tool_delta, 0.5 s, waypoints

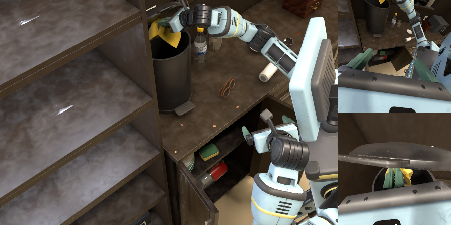R -89 981 1315, -76 43 48, 53 0 85, 3. L 223 911 711, -8 53 85, 97 -14 18, 110. Camera 1812, -5 76 65, 100 6 0

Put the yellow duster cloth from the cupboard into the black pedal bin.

R458498513500483499497 L500500500
